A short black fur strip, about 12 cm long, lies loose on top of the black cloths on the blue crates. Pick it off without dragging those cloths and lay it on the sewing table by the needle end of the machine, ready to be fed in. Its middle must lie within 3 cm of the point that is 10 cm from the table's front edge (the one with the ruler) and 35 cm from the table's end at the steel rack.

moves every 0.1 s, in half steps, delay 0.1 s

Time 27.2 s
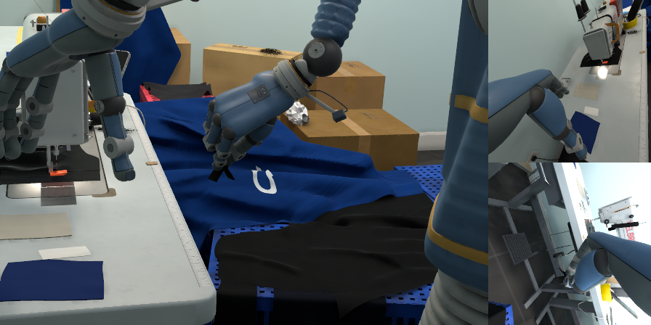C518 R492638668465582545420498440000t525559698i530584701m511572601r481569590e580488700 L444587514500600500586500449153t526517696i537333698m507332700r478331694e534433486

R474420384500502500500e471434387
R472424385500502500500e475440382
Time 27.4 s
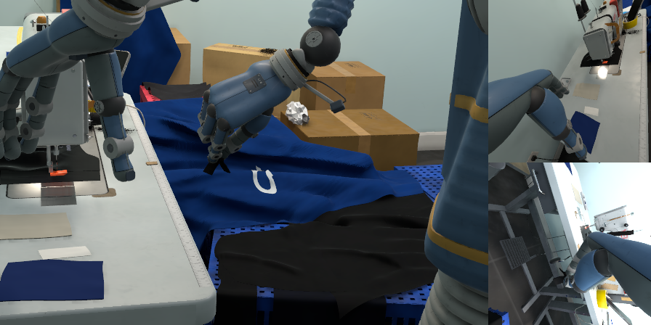C518 R490631658465582545419498441000t525559698i530584701m511572601r481569590e578481691 L444588514500600500586500449153t526517696i537333698m507332700r478331694e534433486

R469426384500502500500e478444378
R467428382e484450376
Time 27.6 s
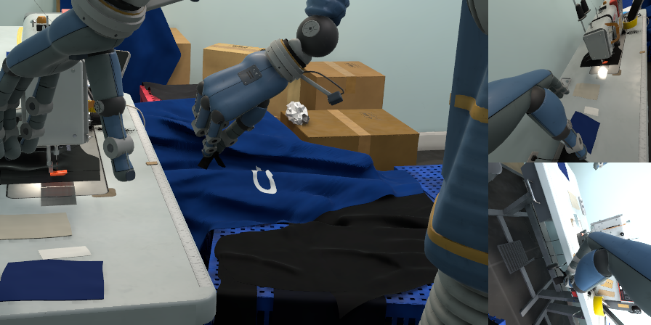C518 R487624648466582546419498442000t525559698i530584701m511572601r481569590e575475681 L444588514500600500586500449153t526517696i537333698m507332700r478331694e534433486

R464432381e487458379
R463438379501500502500e488480407
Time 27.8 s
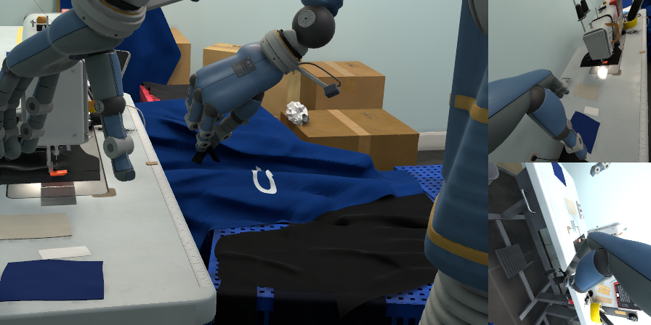C518 R484618638466582546418499443000t525559698i530584701m511572601r481569590e574469670 L444587514500600500586500449153t526517696i537333698m507332700r478331694e534433486

R459442379499500503500e484504444
R455446380e476530475
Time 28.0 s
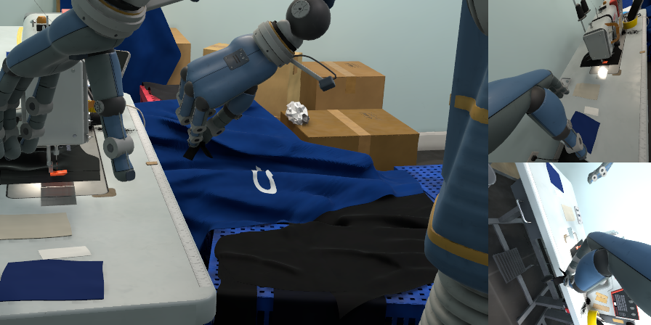C518 R481613628467582546418499443000t525559698i530584701m511572601r481569590e574466660 L444588514500600500586500449153t526517696i537333698m507332700r478331694e534433487

R451450380499500503500e468552492
R448458378499500503500e460572500
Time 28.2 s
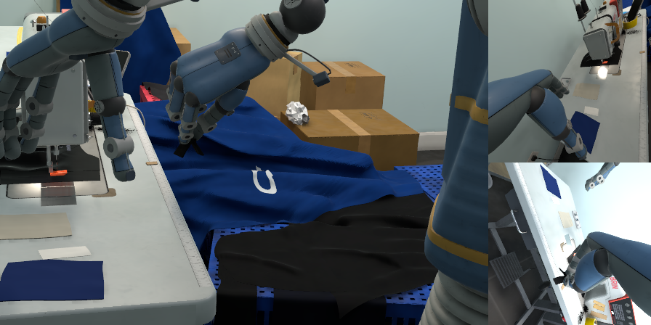C518 R477608617467582547418499443000t525559698i530584701m511572601r481569590e573466656 L444587514500600500586500449153t526517696i537333698m507332700r478331694e534433487

R444466378e453594498
R438476380e447614495
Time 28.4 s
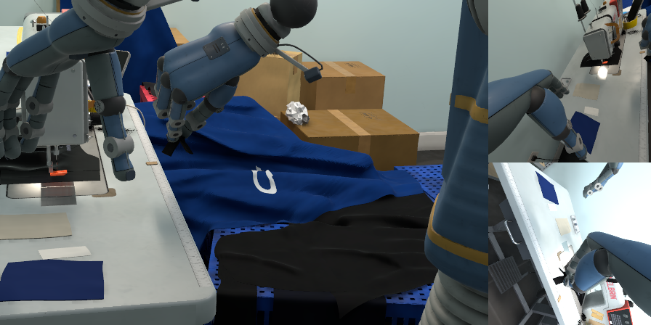C518 R471604603468582547417500444000t525559698i530584701m511572601r481569590e568474655 L444587514500600500586500449153t526517696i537333698m507332700r478331694e534433486

R432490386e443636489
R430510393e442658480
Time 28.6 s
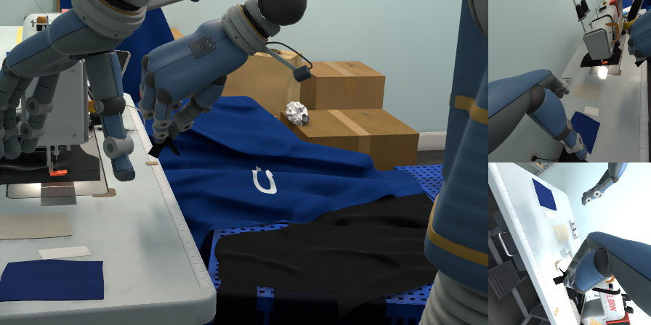C518 R467603595468582548417500444000t525559698i530584701m511572601r481569590e566479654 L444587514500600500586500449153t526517696i537333698m507332700r478331694e534433486

R435530413e450666479
R451550441e462656484
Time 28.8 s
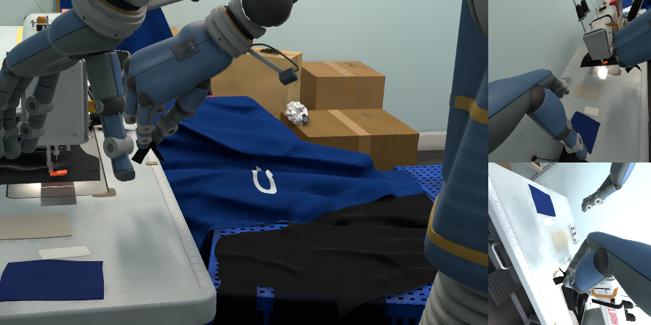C518 R461603585468582548417501444000t525559698i530584701m511572601r481569590e561490653 L444587514500600500586500449153t526517696i537333698m507332700r478331694e534433486

R468560469e476624487
R486558490496498508500e487584494
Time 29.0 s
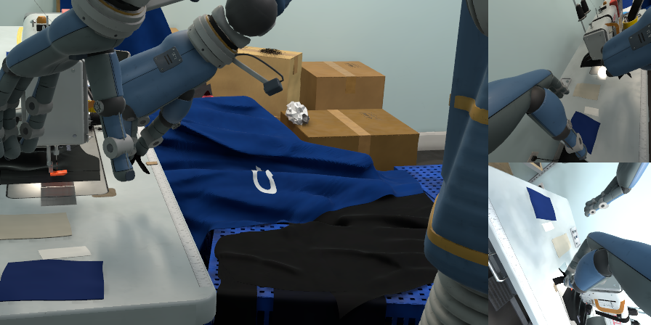C518 R456607578469582548417501445000t525559698i530584701m511572601r481569590e557504650 L444588514500600500586500449153t526517696i537333698m507332700r478331694e534433486

R496552499e490570497
R501546502498498505500e494572506
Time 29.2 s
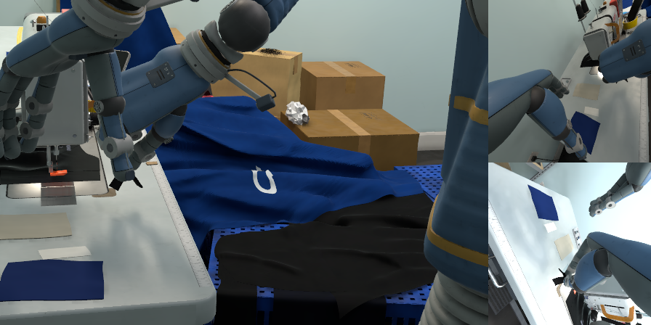C518 R453612577469582548417500445000t525559698i530584701m511572601r481569590e556511649 L444587515500600500586500449153t526517696i537333698m507332700r478331694e535433486

R503544503e496572506 Le482510509
R503538503e496560501 L503498501
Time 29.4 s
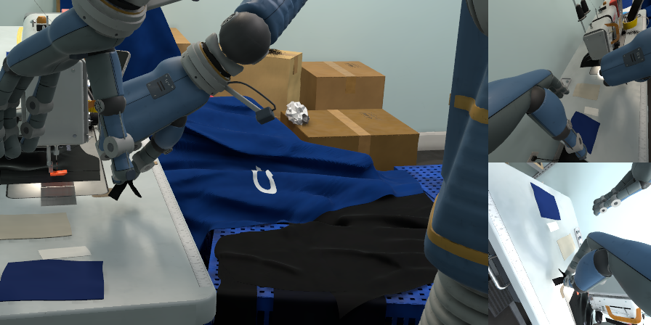C518 R453616577467582547417499444000t525559698i530584701m511572601r481569590e556516650 L444587515500600500586500449153t526517696i537333698m507332700r478331694e534433486

R503532503
R503522501
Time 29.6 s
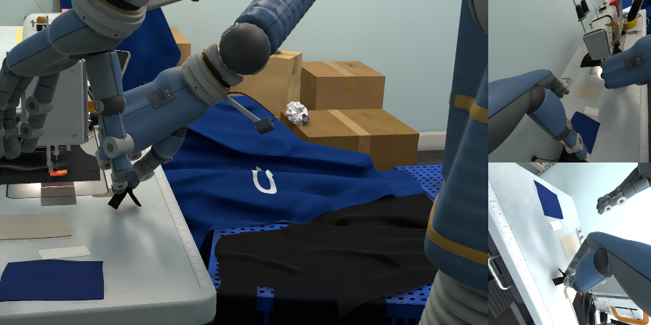C518 R453621577467582547417499444000t525559698i530584701m511572601r481569590e555521651 L444588514500600500586500449153t526517696i537333698m507332700r478331694e534433486

R503518501
R503512501500500500500
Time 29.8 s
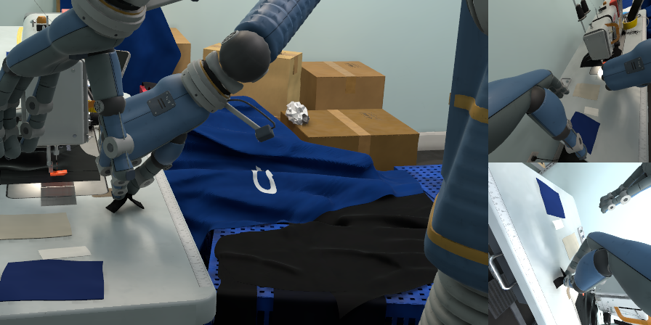C518 R453623577467582547417498444000t525559698i530584701m511572601r481569590e555523651 L444587515500600500586500449153t526517696i537333698m507332700r478331694e534433485

R503508501
hold
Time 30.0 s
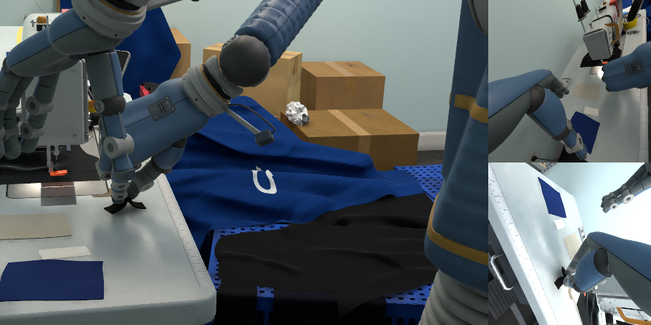C518 R453625577467582547417498444000t525559698i530584701m511572601r481569590e555524651 L444587515500600500586500449153t526517696i537333698m507332700r478331694e534433485

hold
hold
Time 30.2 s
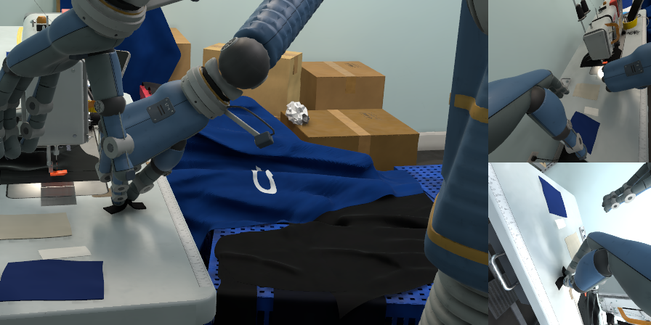C518 R453625577467582547417498444000t525559698i530584701m511572601r481569590e555524650 L444587515500600500586500449153t526517696i537333698m507332700r478331694e534433485

hold
hold
R503496503
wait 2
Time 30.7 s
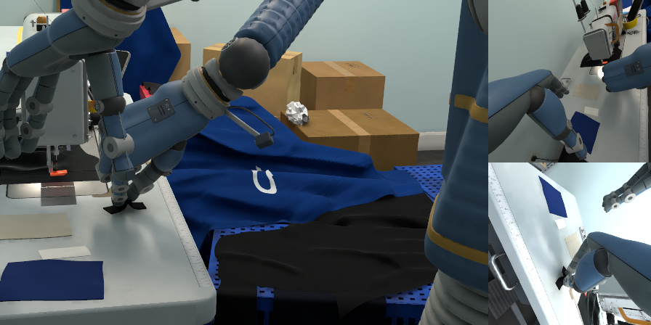C518 R453625577467582547417498444000t525559698i530584701m511572601r481569590e555524651 L444587515500600500586500449153t526517696i537333698m507332700r478331694e534433485

R503496503
hold
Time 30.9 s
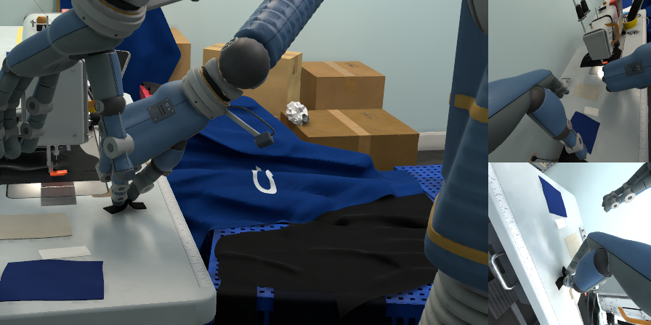C518 R453625577467582547417498444000t525559698i530584701m511572601r481569590e555524651 L444587515500600500586500449153t526517696i537333698m507332700r478331694e534433485

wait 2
Rt502512497i502487496m500500501r500500501
Rt501497499i499505500m500498507r500498506
Rt501479500i497526501m500501511r500496511
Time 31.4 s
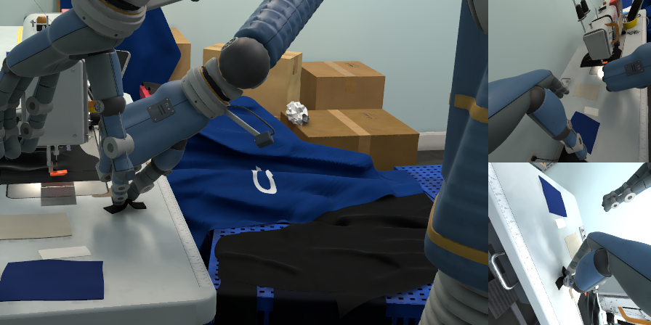C518 R453625577467582547417498444000t525559698i530584701m511572602r481569590e555524651 L444587515500600500586500449153t526517696i537333698m507332700r478331694e534433485

Rt501471500i497528499m500499515r500498510
Ri497530499m500497508r500499509
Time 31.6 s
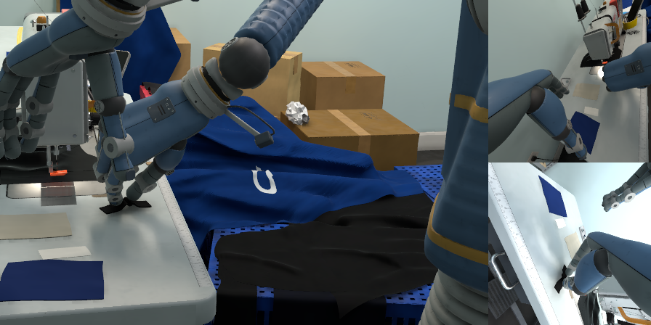C518 R453625577467582547417498444010t526548698i529597701m511572610r481566598e555524651 L444587515500600500586500449153t526517696i537333698m507332700r478331694e534433485

Ri498517499m500498506r500499507
Rm500500503
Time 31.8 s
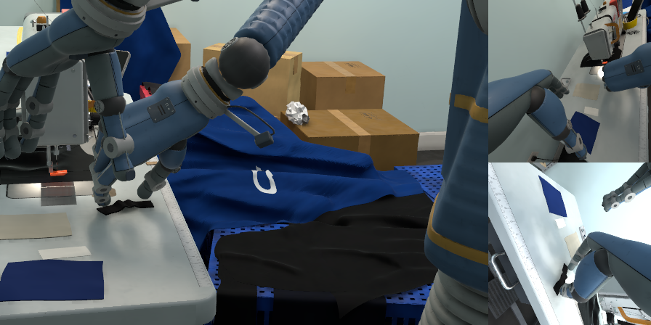C518 R453625577467582547417498444035t526531698i527614700m511569617r481566603e555524651 L444587515500600500586500449153t526517696i537333698m507332700r478331694e534433485

Rt500499500
hold
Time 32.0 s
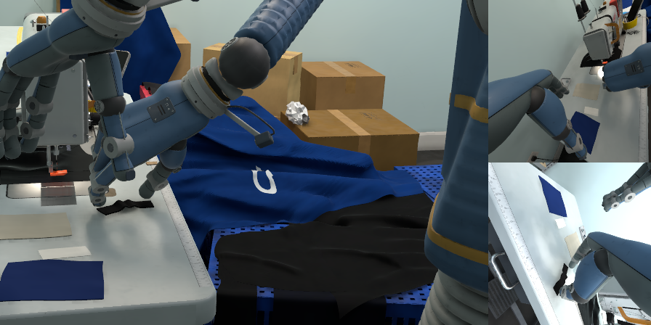C518 R453625577467582547417498444040t526529698i527620700m511570619r481565606e555524651 L444587515500600500586500449153t526517696i537333698m507332700r478331694e534433485

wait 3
R503494501
R503492501
R503486501
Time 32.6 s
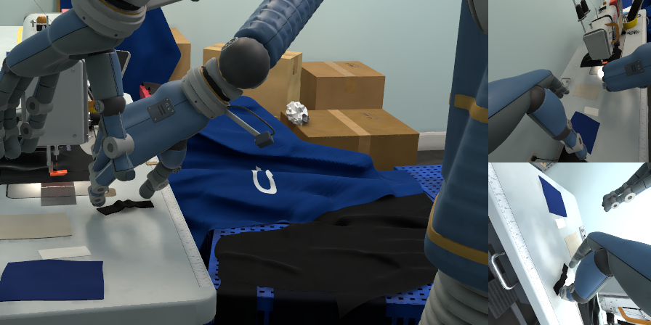C518 R453625577467582547417498444040t526529698i527620700m511570619r481564606e555524651 L444587515500600500586500449153t526517696i537333698m507332700r478331694e534433485

R504478501
R506464500
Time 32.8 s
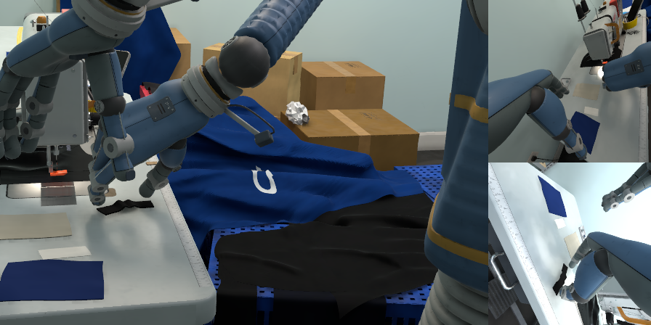C518 R453625577467582547417498444040t526529698i527620700m511570619r481564606e555524651 L444587515500600500586500449153t526517696i537333698m507332700r478331694e534433485

R510448503
R517432505e501470508
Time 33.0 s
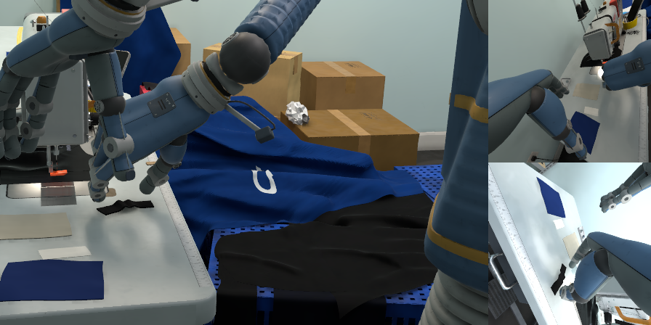C518 R453622577467582547417498444040t526529698i527620700m511570619r481564606e555522651 L444587515500600500586500449153t526517696i537333698m507332700r478331694e534433486

R526420508 Le483510512
R542414511
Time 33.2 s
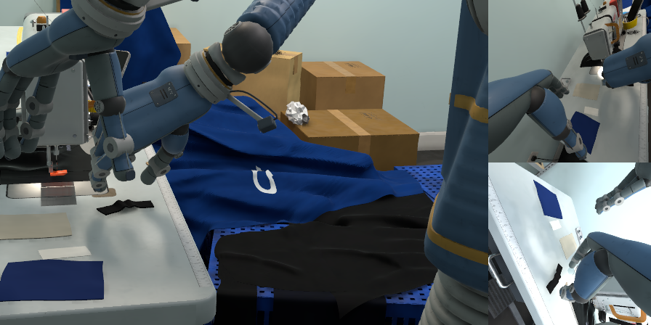C518 R454617578466582547417498444040t526529698i527620700m511570619r481565606e556519653 L444587514500600500586500449153t526517696i537333698m507332700r478331694e534433486

R560412519
R571418521
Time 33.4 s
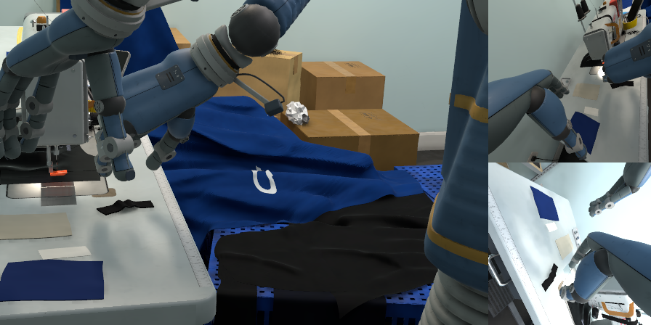C518 R457610578466582546417497444040t526529698i527620700m511570619r481565606e557514657 L444588514500600500586500448153t526517696i537333698m507332700r478331694e534433486

R576432522
R571450519
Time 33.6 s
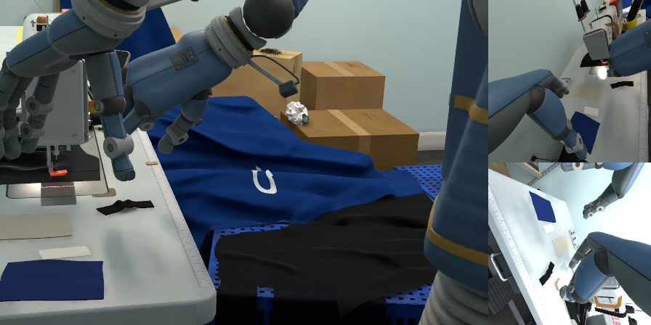C518 R463603580465582546418497443040t526529698i527620700m511570619r481565606e558508661 L444587515500600500586500448153t526517696i537333698m507332700r478331694e534433487

R563464516e510476522
R547476513
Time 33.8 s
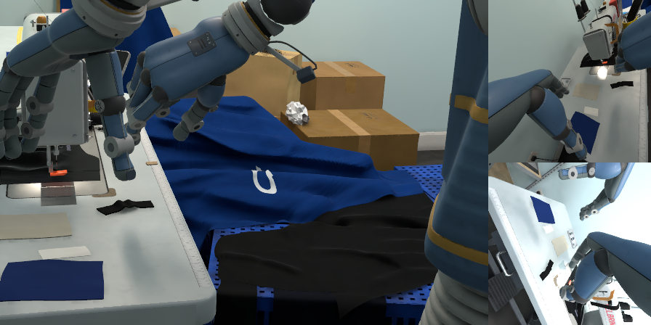C518 R469598582465582545418496443040t526529698i527620700m511570619r481565606e560503665 L444587515500600500586500448153t526517696i537333698m507332700r478331694e534433487

R529488509
hold
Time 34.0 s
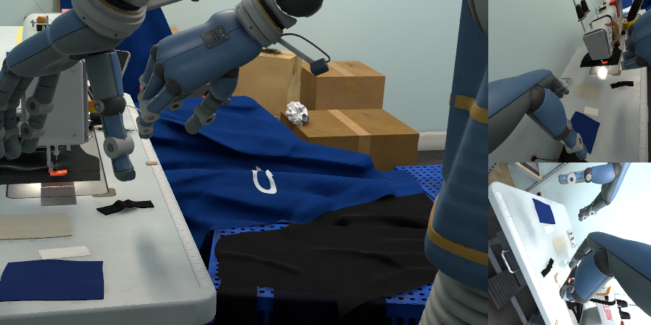C518 R474596583465582546418497443040t526529698i527620700m511570619r481565606e561502668 L444587514500600500586500449153t526517696i537333698m507332700r478331694e534433486

R504496501
hold
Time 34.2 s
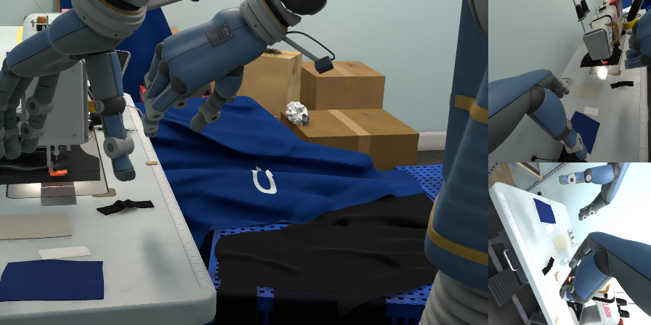C518 R475595584466582546417497444040t526529698i527620700m511570619r481565606e561501668 L444587515500600500586500449153t526517696i537333698m507332700r478331694e534433486

hold
hold
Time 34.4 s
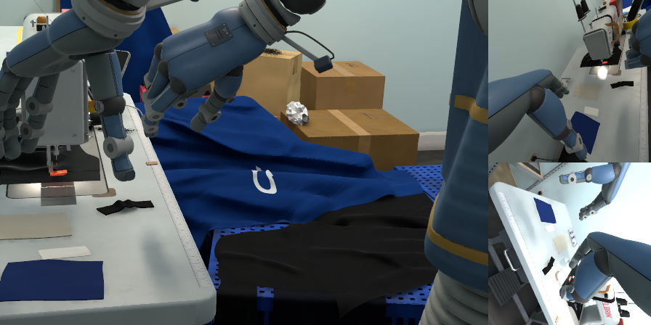C518 R475595583467582547417498444040t526529698i527620700m511570619r481565606e561501668 L444588515500600500586500449153t526517696i537333698m507332700r478331694e534433486

hold
hold
